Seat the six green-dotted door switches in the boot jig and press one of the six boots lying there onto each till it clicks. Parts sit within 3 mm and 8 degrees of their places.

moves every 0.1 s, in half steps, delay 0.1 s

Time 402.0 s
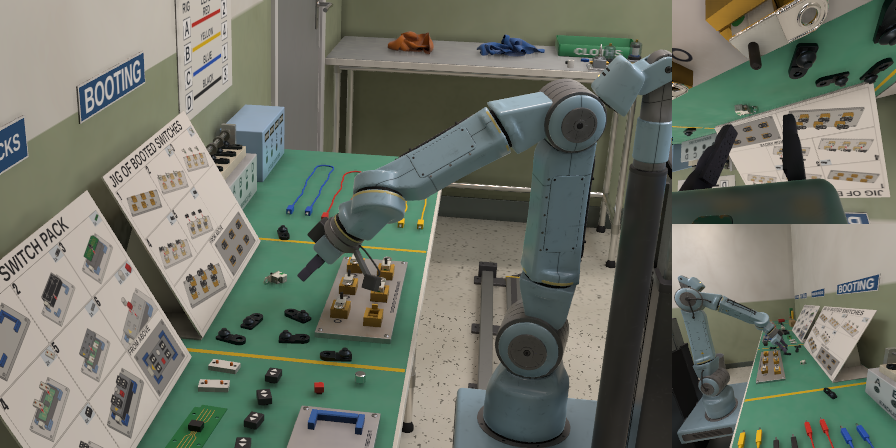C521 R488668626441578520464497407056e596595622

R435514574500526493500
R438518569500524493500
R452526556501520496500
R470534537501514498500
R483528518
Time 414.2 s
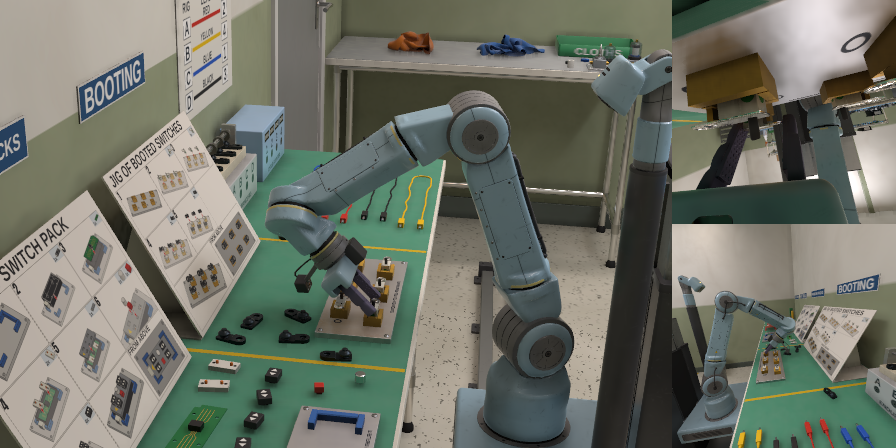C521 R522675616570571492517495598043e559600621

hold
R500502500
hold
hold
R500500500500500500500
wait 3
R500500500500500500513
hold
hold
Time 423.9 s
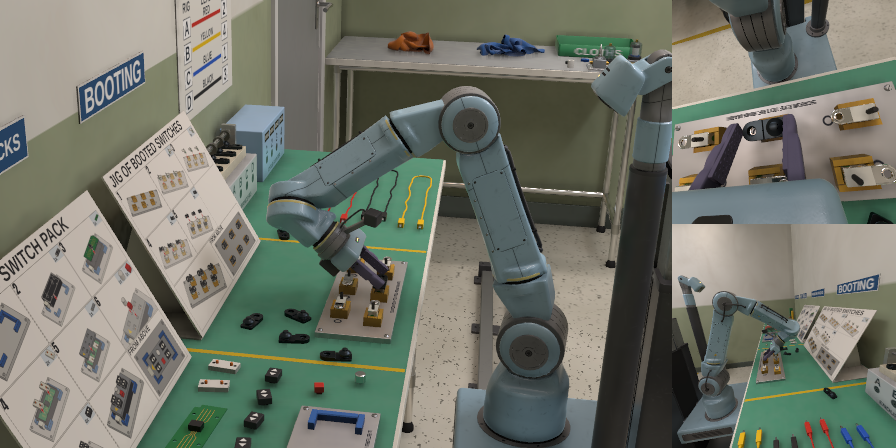C521 R524673629576564489485501401048e558601635

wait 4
R500500500500500500513
hold
hold
hold
R500498500
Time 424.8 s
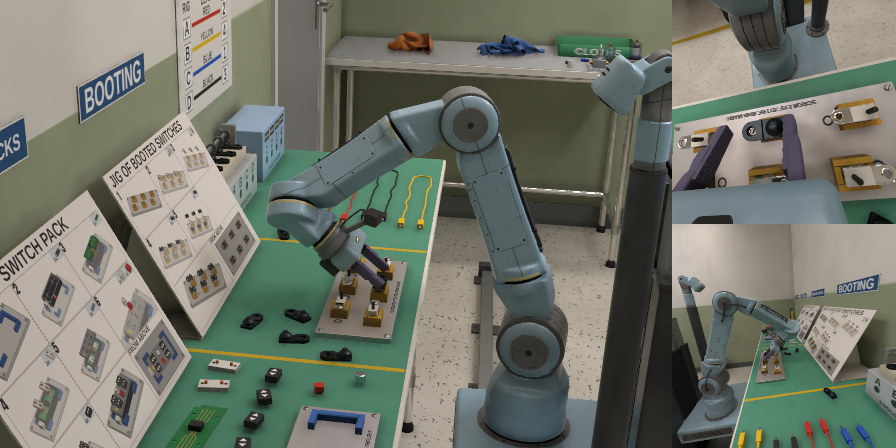C521 R524673629576564489485501401061e558601635

R499492494
R496484488499502502500
R485468480502512508500
R469460471508526513503
R449470458512542518503
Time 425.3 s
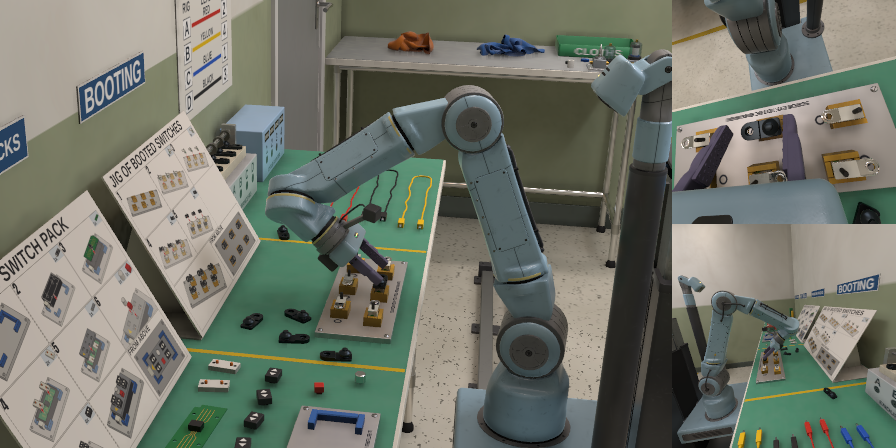C521 R523669626574566486481501402061e560600634

R432486446512556521500
R427496440509566518500
R426504442506570516500
R425508444501570513500
R429508444494570508500
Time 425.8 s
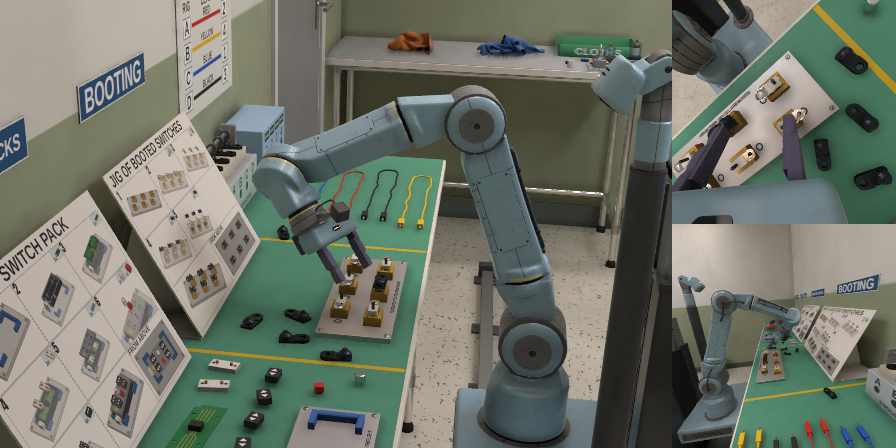C521 R506665612548579462434504425064e560600632

R430510447491570503500
R431512448486570500500
R435522450481564496500
R445532457480556494500
R462542471485540494500
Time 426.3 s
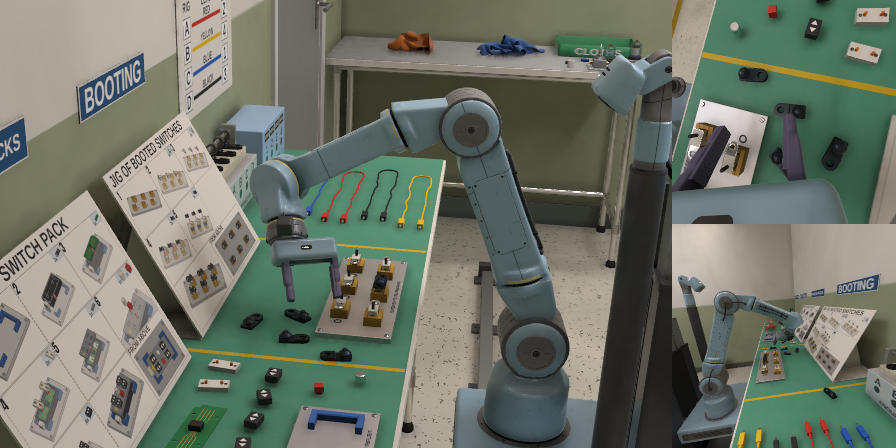C521 R487669598513574434402498478064e557601630

R480542484489524498500
R490526493496512499500
hold
R500502500
hold
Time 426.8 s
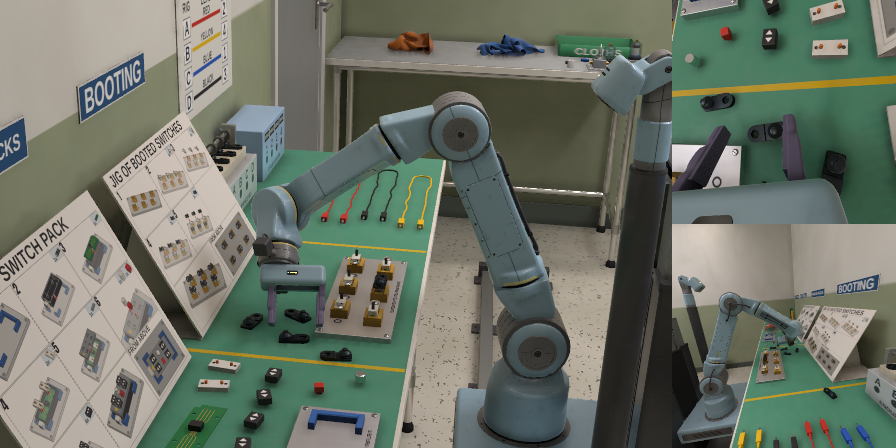C521 R481676593501568427400500499064e554602629

hold
R502502501
R503512502
R505522503
R502526504
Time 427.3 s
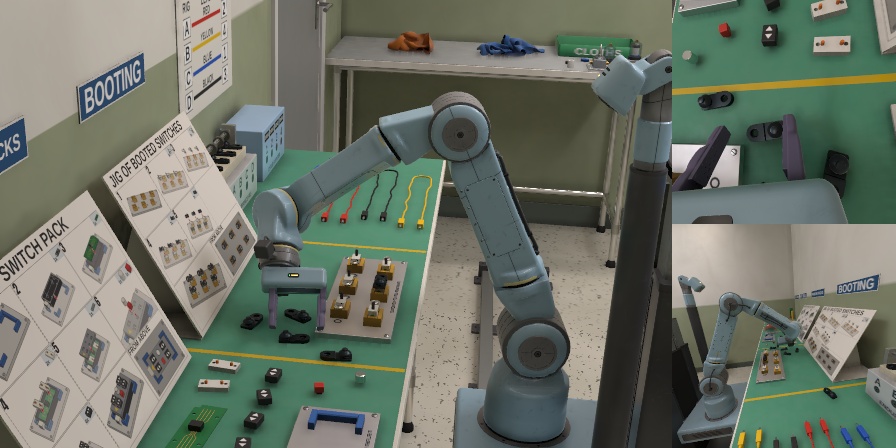C521 R482678593501568427400500499064e553603629

R502522504
R502514501
R500506500
hold
hold
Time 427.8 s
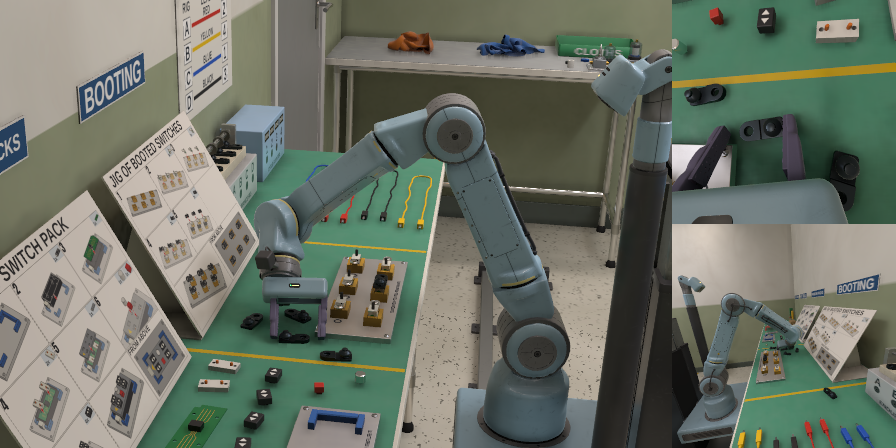C521 R482682594501568427400500499064e551603629

R501500498500500500460
R500500500500500500460
R500500500500500500460
R500500500500500500460
R500500500500500500490
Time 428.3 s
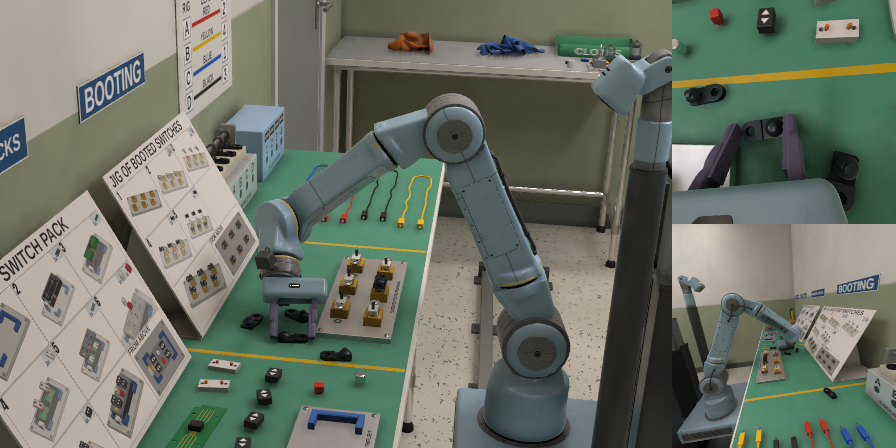C521 R482682594501568427400500499049e551603629

R500500500500500500490
R500500500500500500490
hold
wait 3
R505474506502496501500
R513446516506488502500
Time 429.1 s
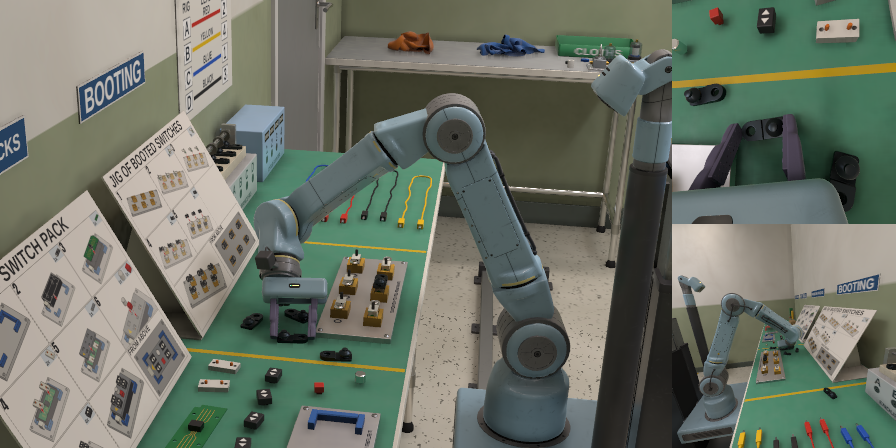C521 R482682594501568427400500498048e551603629

R529434539513474506500
R544440559517458507500
R558450574519446508500
R563464582518440505500
R568474585515436503500
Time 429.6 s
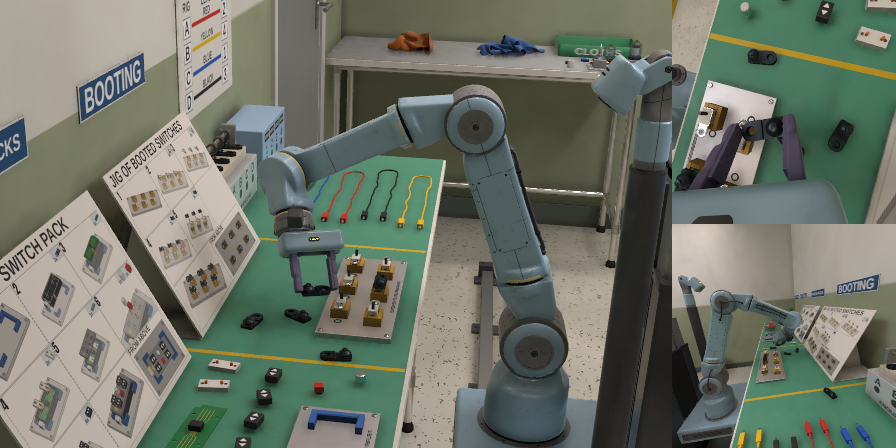C521 R493666608520578441407496464048e560600631

R569478586511434498500
R571480587506434495500
R570484589502434489500
R573488591499434487500
R573494591494434484500
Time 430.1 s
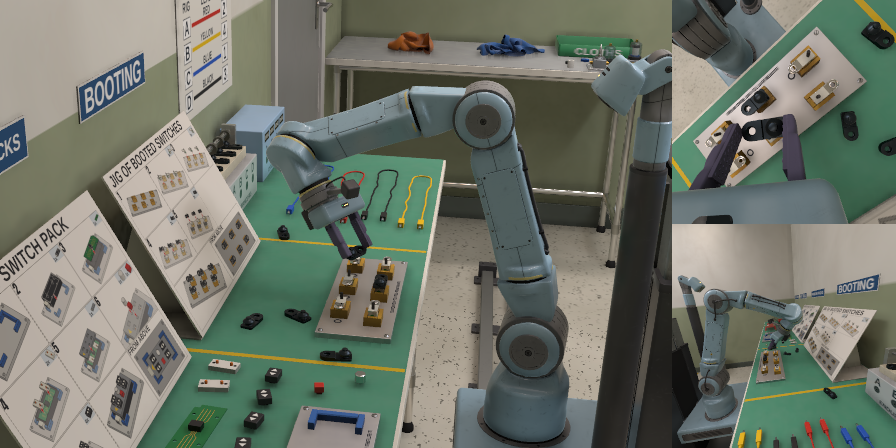C521 R512661632551580467443502418048e565599635

R571506587492440480500
R562522579490448479500
R545540555491464484500
R521548529496480492500
R509532511
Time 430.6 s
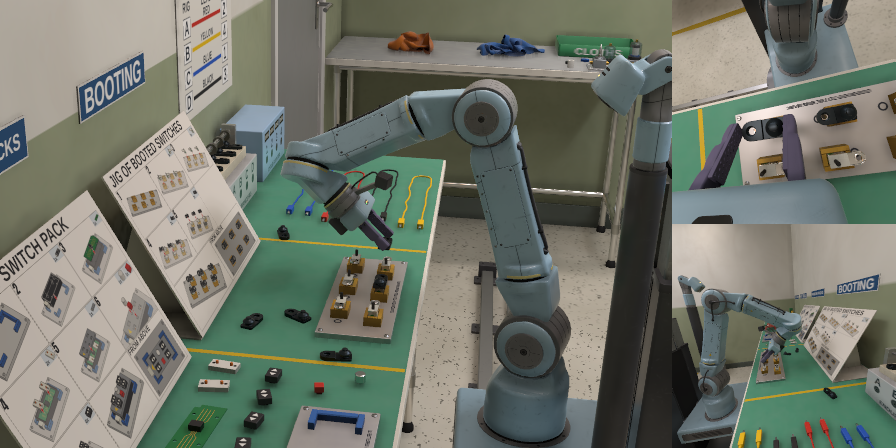C521 R528666651572569488484500401048e565599638

hold
R500502500500500500500
hold
hold
R500504500
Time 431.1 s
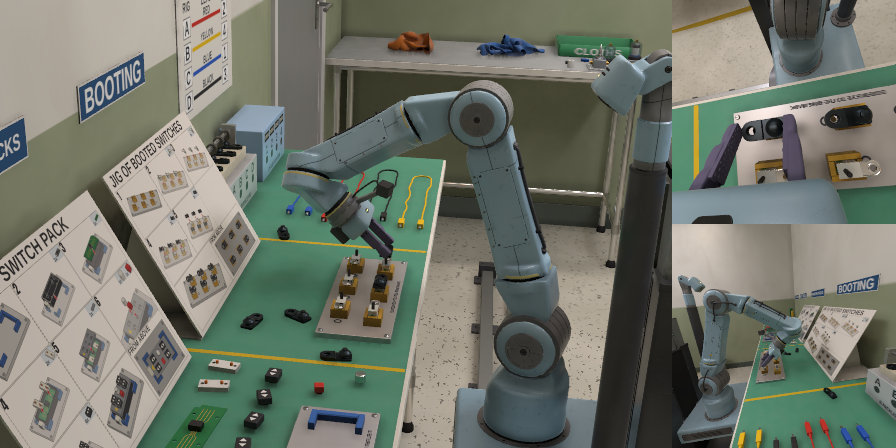C521 R528669652572568490486500401048e564599639

R502508501
R502510501
R500510500
R500512500
R500512500
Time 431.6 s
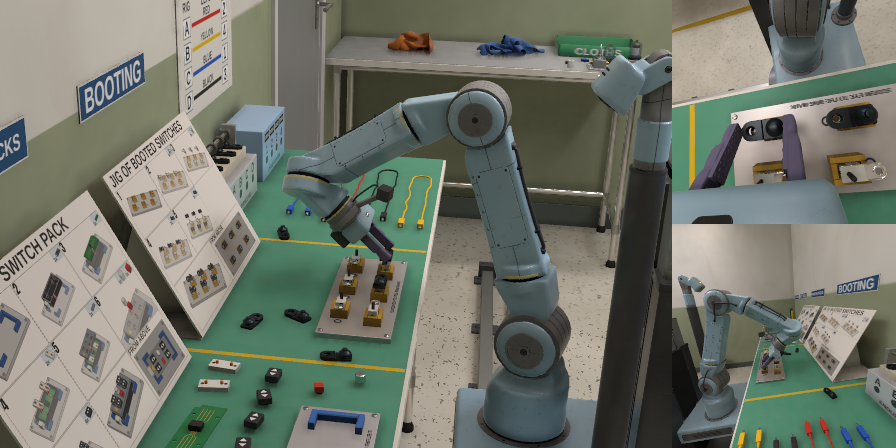C521 R528671652572568490486500401048e563600639

R500510500
R500510500
R500510500
R500510500
R500508500
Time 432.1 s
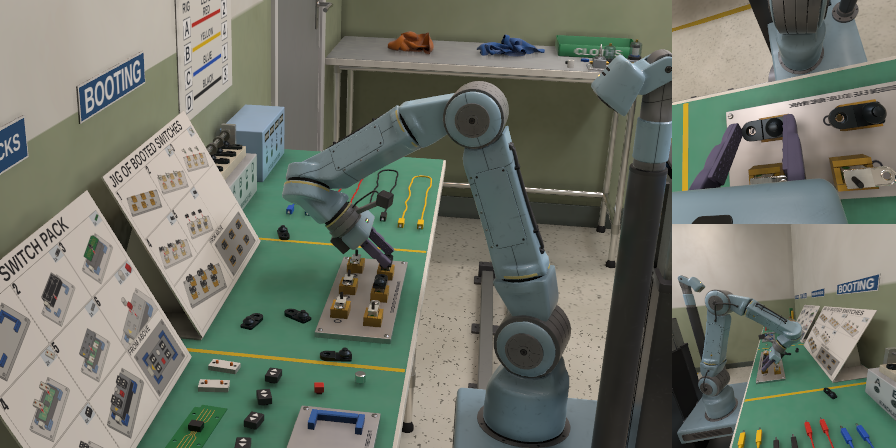C521 R528674652572568490486500401048e562600640

hold
hold
R500500500500500500500
hold
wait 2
R500500500500500500513
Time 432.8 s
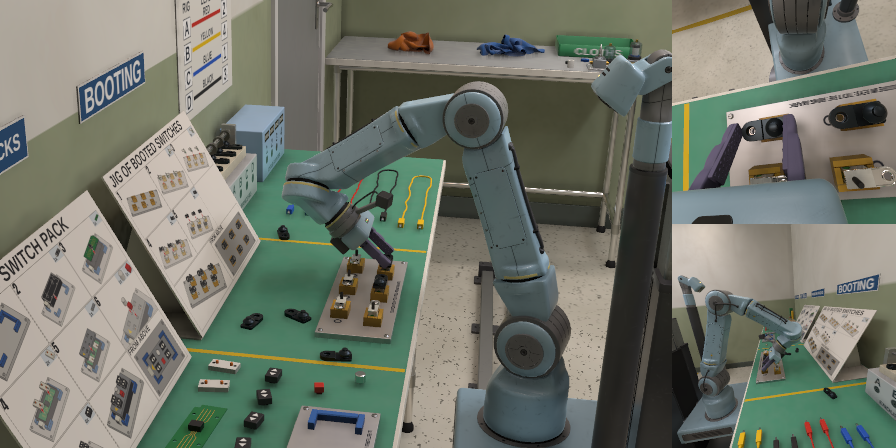C521 R528674652573568490486501401048e562600640

hold
hold
hold
hold
R499494497
R498486492499502502500
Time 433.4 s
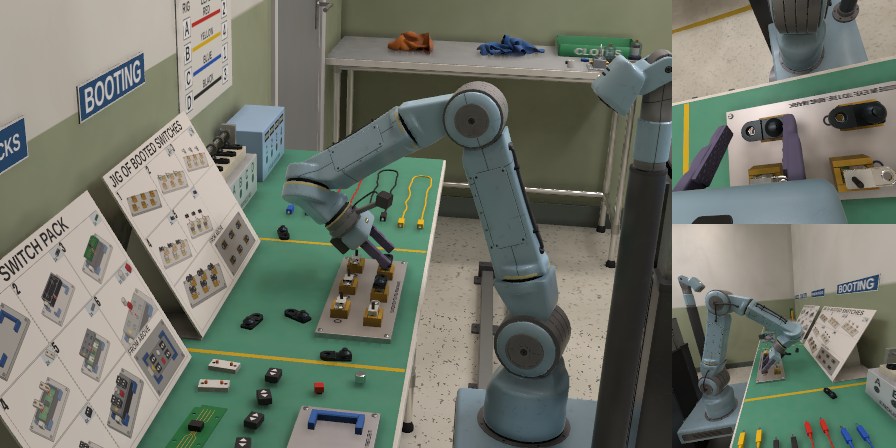C521 R528674652573568490486501401061e562600640

R488476499507510507500
R476468517520522514500
R462472534531536519500
R449484545539548524500
R444494549540556527500
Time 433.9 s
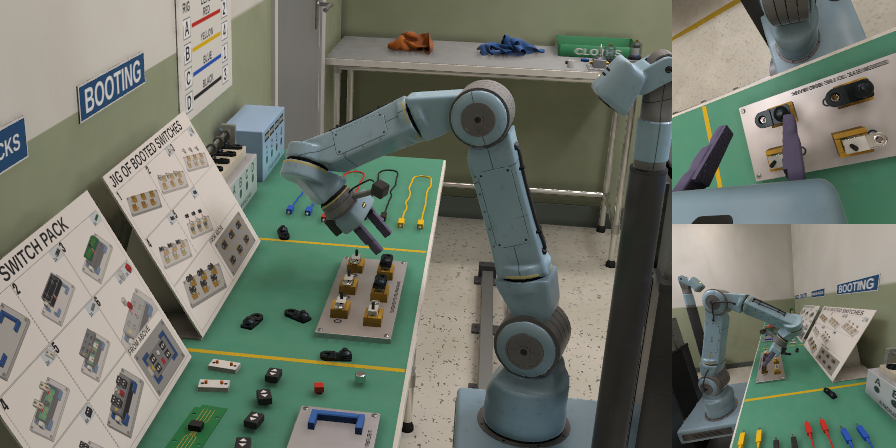C521 R523667655564576489470512405061e564599639

R445498552536560529503
R444500554531564529503
R445500555528564529500
R446500558524566529500
R449500557518568530500
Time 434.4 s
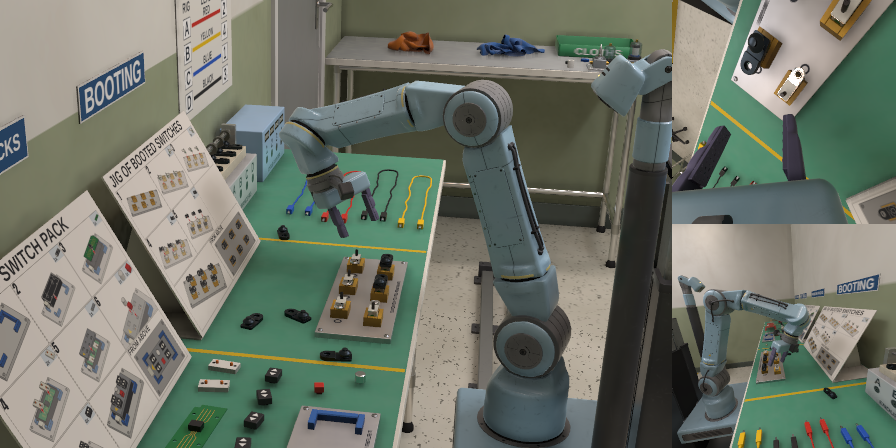C521 R508667670536593488420524444064e563600642

R448500559514570529500
R450498558510568528500
R452500559504570529500
R458500558500570529500
R459500559495570528500
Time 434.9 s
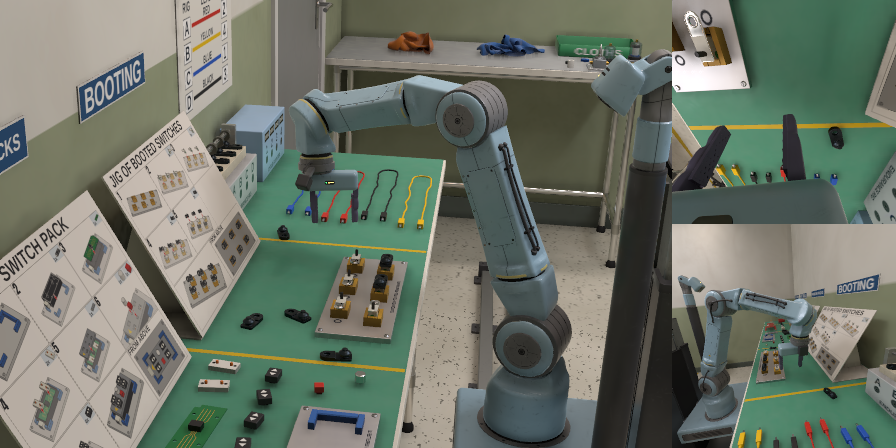C521 R495666686502599488400503507064e561601646

R460500558491570528500
R463502557485568529500
R463506557482568529500
R464508556478566529500
R467512552474564528500
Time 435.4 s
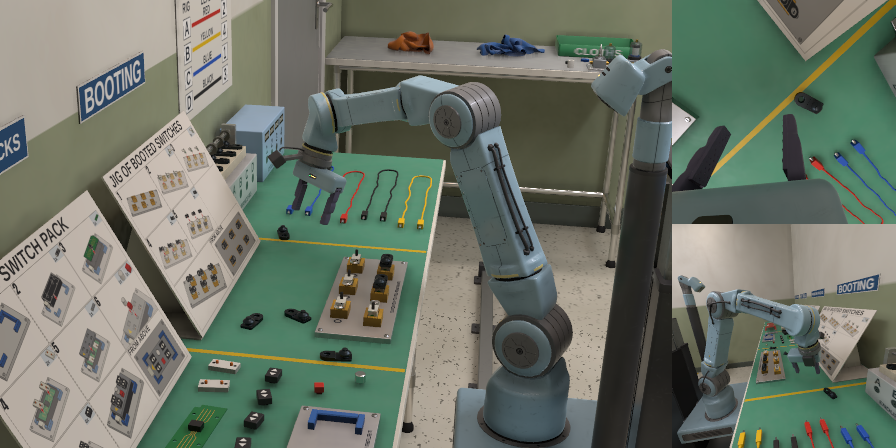C521 R484667702468594488428484568064e558603651

R468520551469560527500
R470526547466554528500
R477536537473542522500
R485542526479530517500
R492530512487516508500
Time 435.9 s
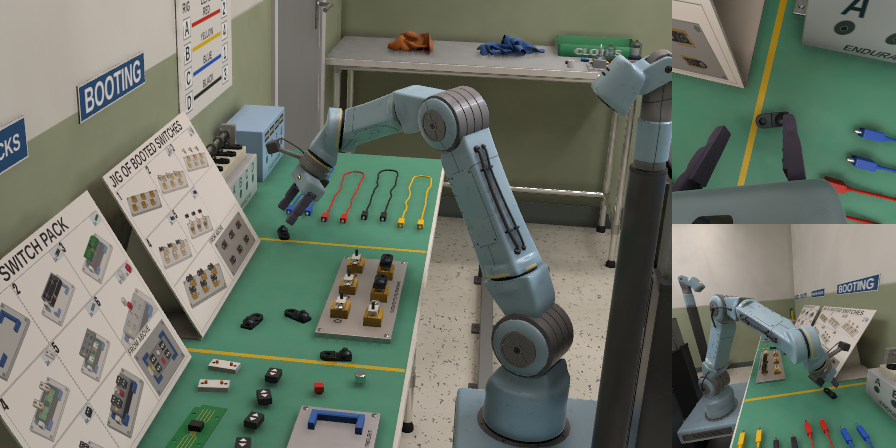C521 R476673715441580489476495597064e555607658

R497514505
hold
hold
R501512496
R502524494500498500500
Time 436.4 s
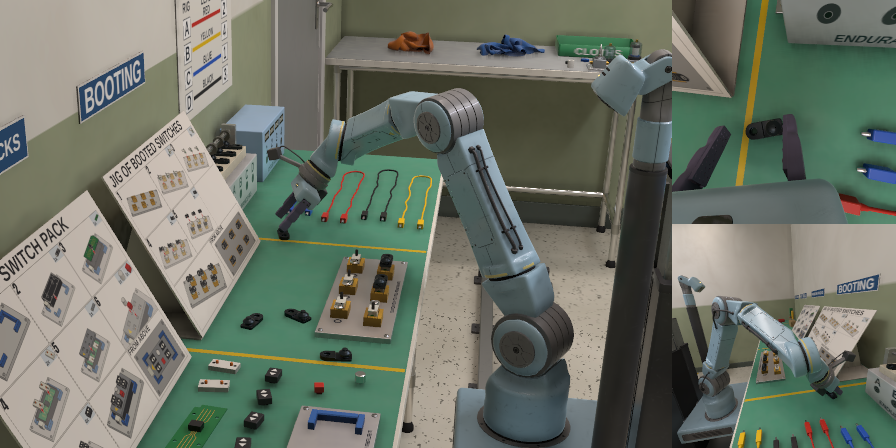C521 R475677717437577489483500599064e553608660

R502526494
R501522496
R501516498
R500508500
hold
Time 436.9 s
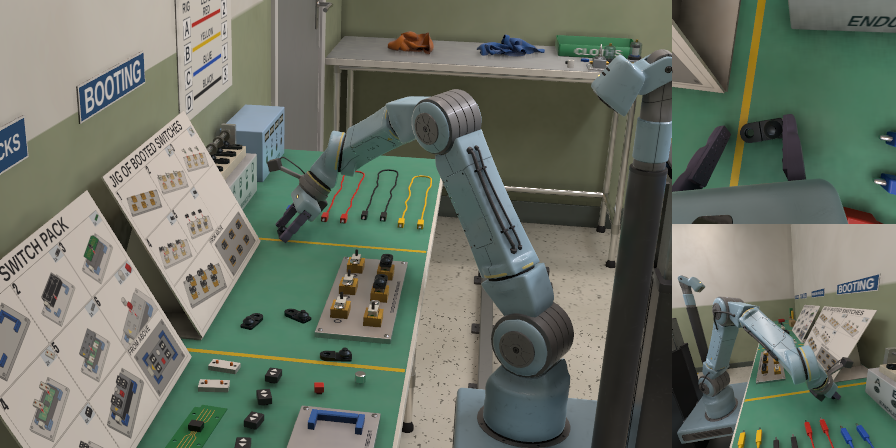C521 R475683715437577488482500598064e552609661

R500500500500498500460
R500500500500498500460
R500500500500500500460
R501500498500500500460
R500500500500500500490
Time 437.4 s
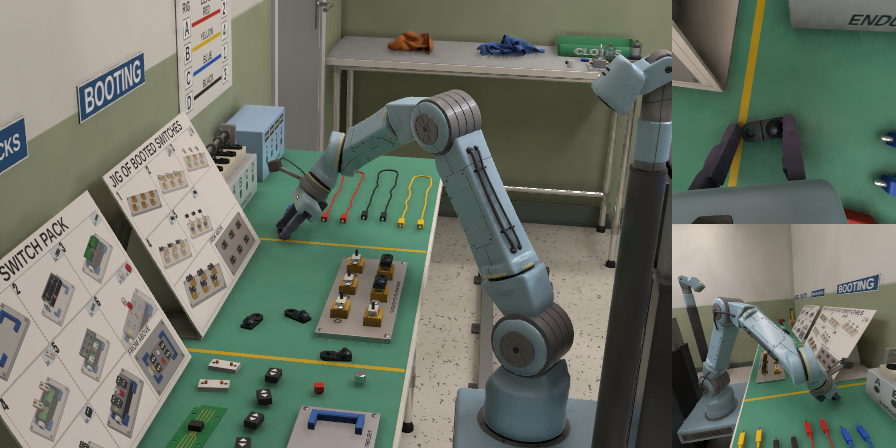C521 R475683715437577488481500598049e552609661

R500500500500500500490
R500500500500500500490
hold
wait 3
R507478490500502500500
R517456478500504500500
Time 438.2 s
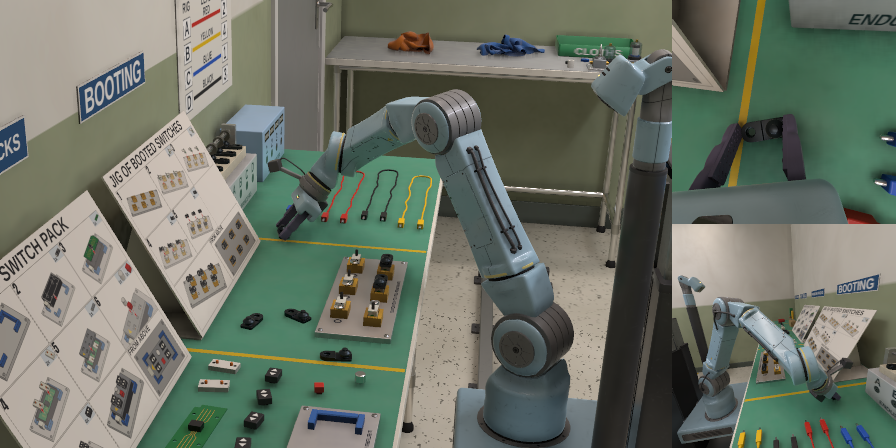C521 R475683715437577488481500598048e552609661

R536448454500508500500
R551458436500512500500
R562462421500514500500
R564470420498516499500
R567476417498516499500
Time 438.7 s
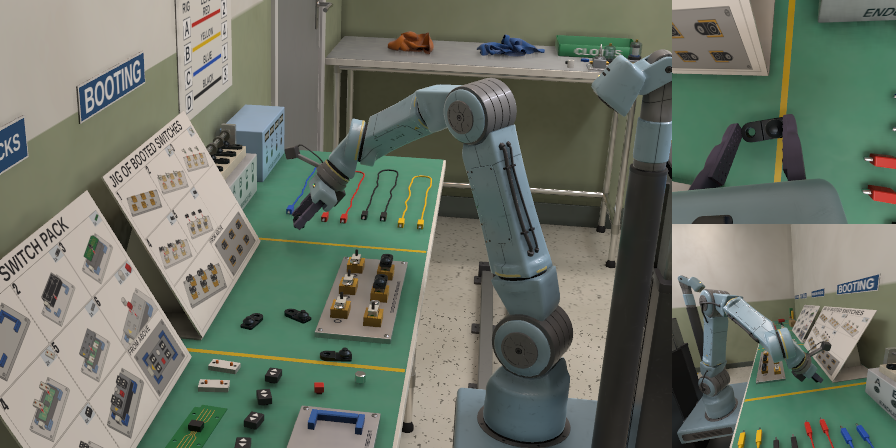C521 R485671702436577494490499599048e567600647

R565478419499516497500
R565480416498516499500
R564482418500514500500
R563492422500514500500
R556502429500514500500
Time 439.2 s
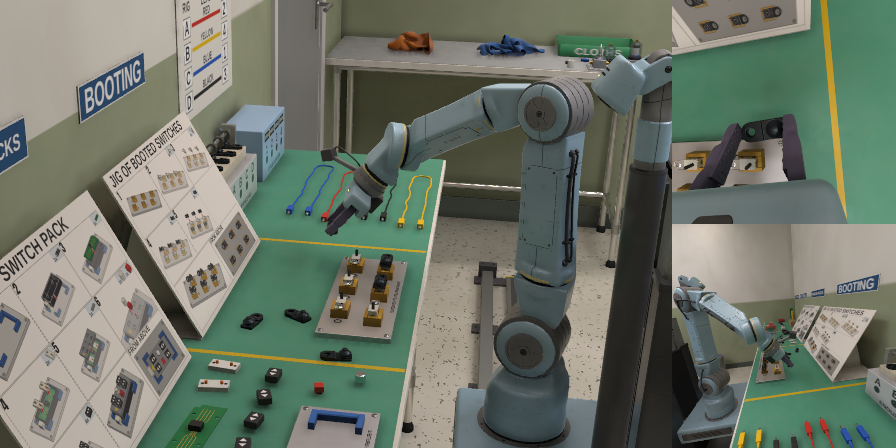C521 R503665679436577504505500600048e596595629

R541520448500510500500
R524532468
R512524486498502499500
hold
hold
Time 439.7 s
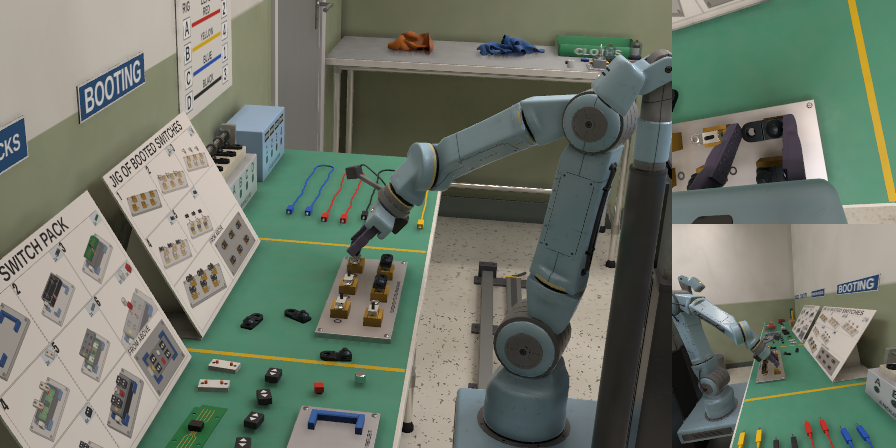C521 R513669667436577508513500599048e609596622

hold
R500502500
R500506500
R502510501
R502510501
R500510500
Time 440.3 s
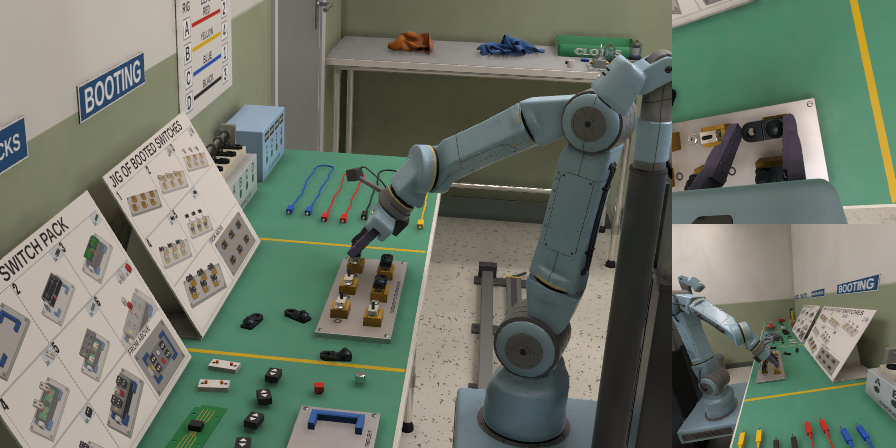C521 R513671667437577508513500599048e608596622

R500512500501500498500
R500510500
R500510500
R500510500
R500512500
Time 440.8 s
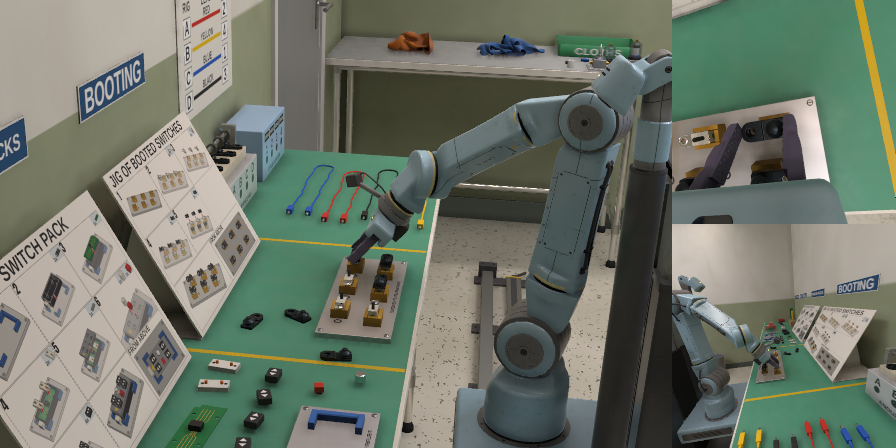C521 R513673667437577509513499599048e607596623

R500510500
hold
hold
R500500500500500500500
hold
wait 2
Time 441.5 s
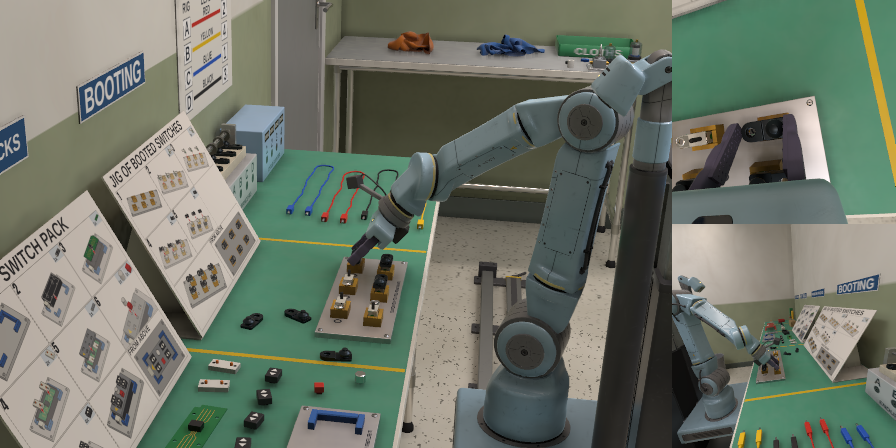C521 R513674667436577509513500599048e607596624

hold
hold
hold
hold
R500500500500500500513
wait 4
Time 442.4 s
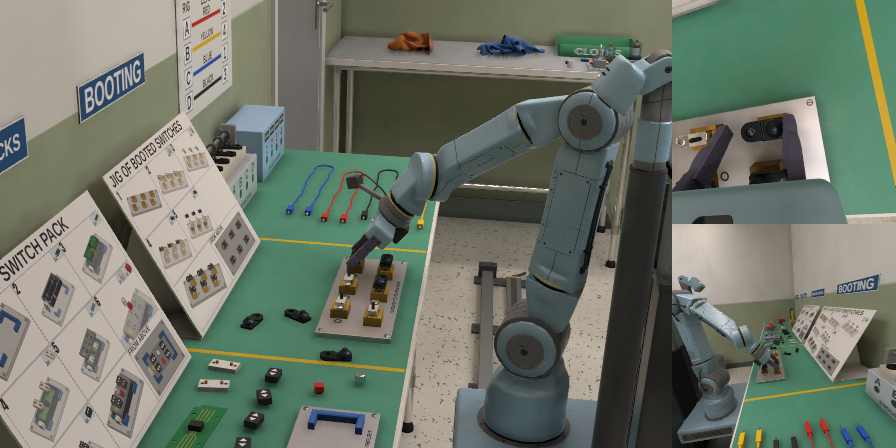C521 R513674667436577509513500599061e607596624

R501494506
R498482506499498497500
R487462491499490494500
R469448467500476493474
R447458439501458488500
R427476416499442487500
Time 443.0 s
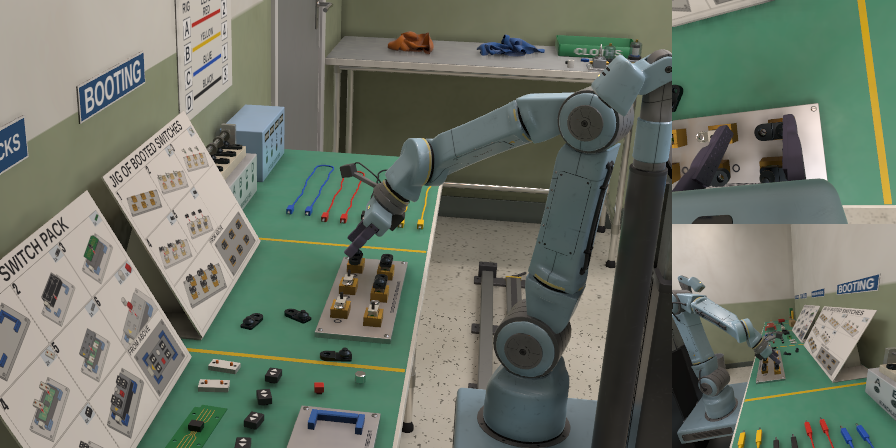C521 R510667664439579503504499600061e607596623

R418492405497436491500
R420500404496434495500
R419506403493434500500
R420508401489434505500
R424512402488436511500
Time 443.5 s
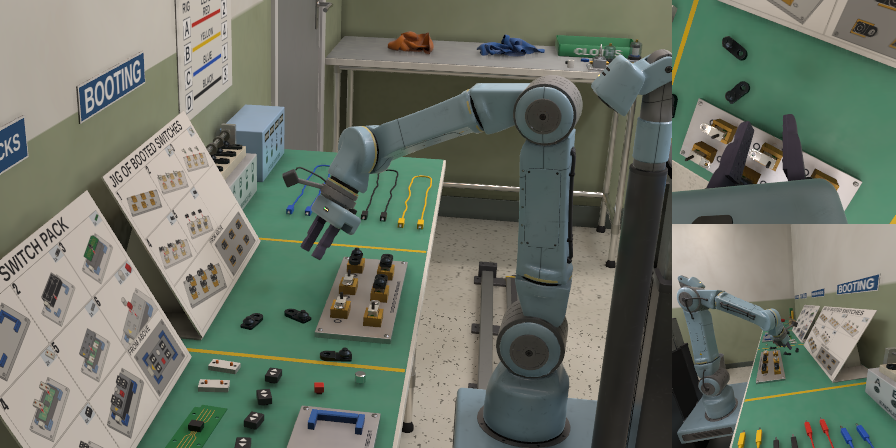C521 R489664640453583469448503586035e587595630

R425516400485438514500
R431526406483444518500
R438536417485452519500
R458546445490468515500
R477546470493482510500
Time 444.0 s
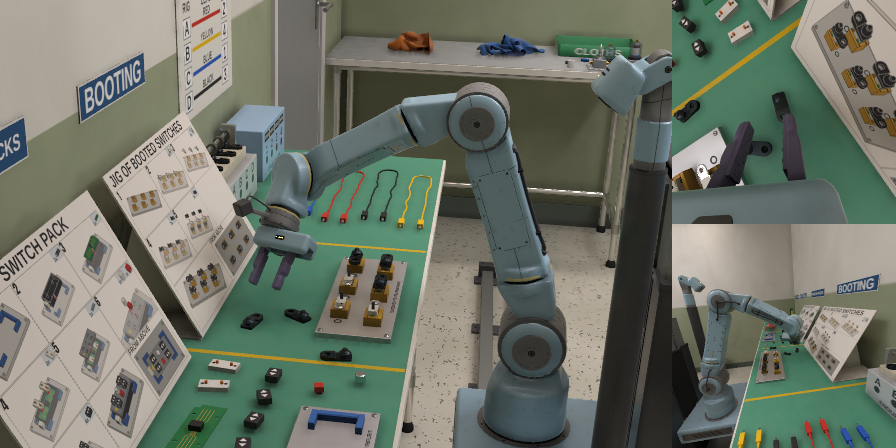C521 R470670614470572437411503546035e560600634

R492530490
hold
R500500500
R500500500500500500500
R500504500
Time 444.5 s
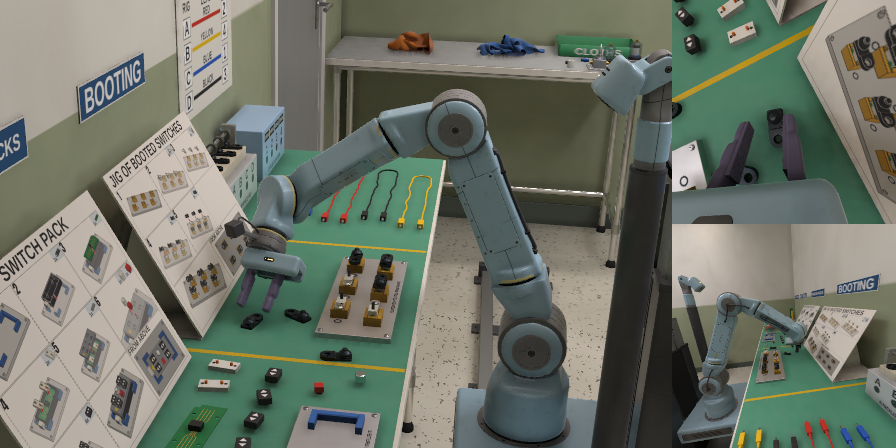C521 R467677610472568433408500539035e554603635

R502514501
R503524502
R506526502500498500500
R504522501
R502514501
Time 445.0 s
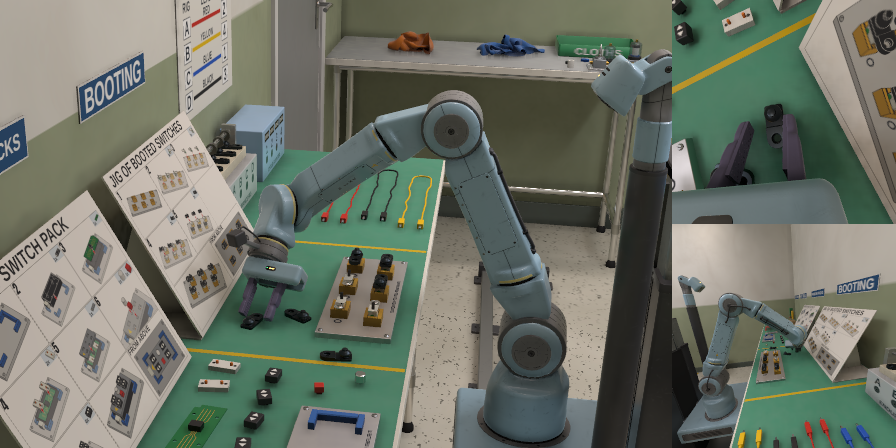C521 R468681610472568432407500538035e552603636

R500508500
hold
R500502500500500500465
hold
hold
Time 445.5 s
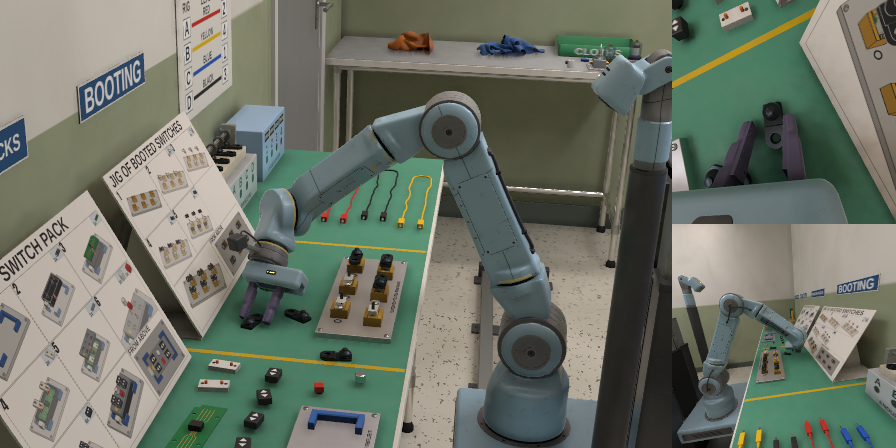C521 R468683610472568432407500537027e551604636

hold
hold
hold
hold
hold
R506472502
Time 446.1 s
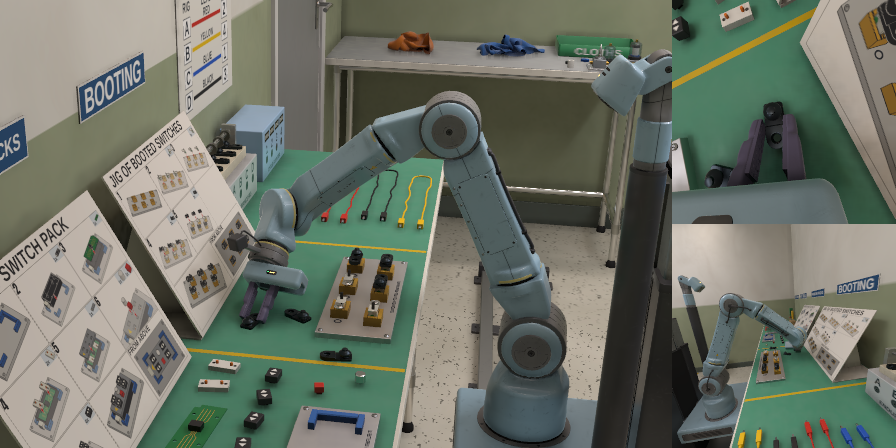C521 R468683610472568432407500537021e551604636

R519442501500498500500
R550428501500492500500
R579432501501488498500
R601442501500486500500
R611458501500484500500
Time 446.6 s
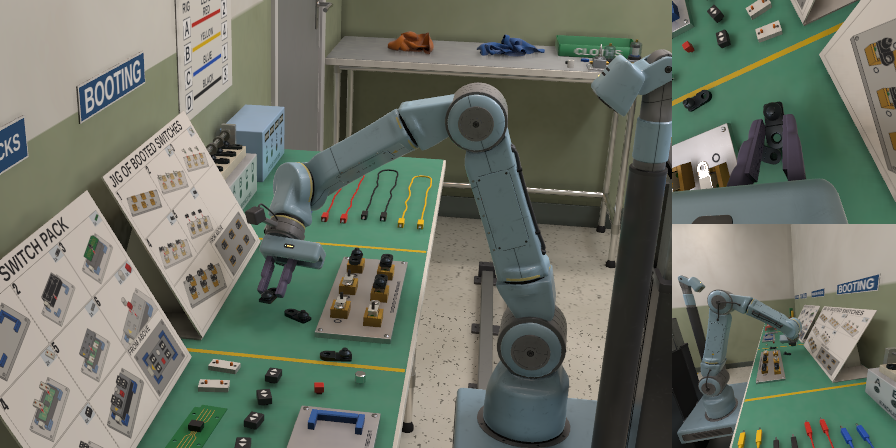C521 R478669611476568431406500533021e564599634

R614468503500482500500
R617474503501482498500
R614494500499484497500
R604516501498484499500
R569538501498488499500
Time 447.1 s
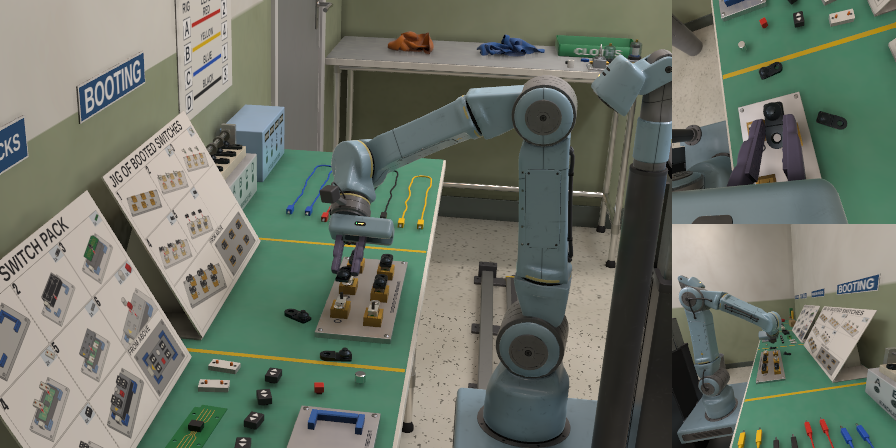C521 R509661611486569429402500519021e590595628

R536550500
R512536501
hold
hold
hold
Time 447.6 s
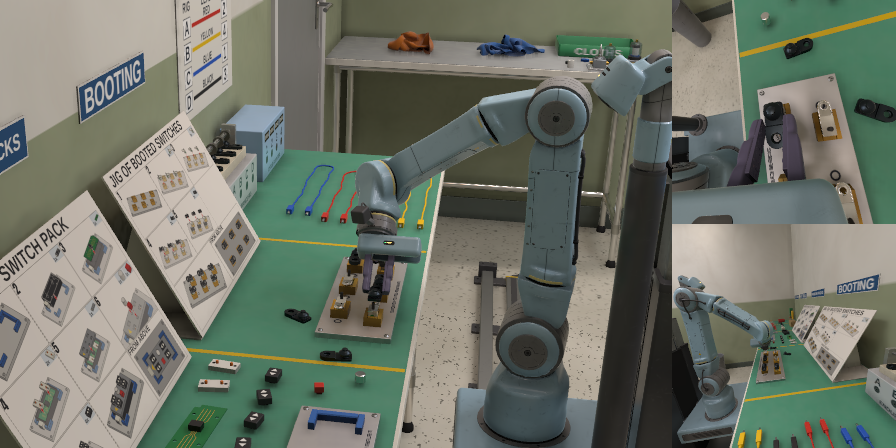C521 R519669611490568428401500514021e593595627

R498504499
R497508501
R499510502
R500510500
R500510500
R500512500
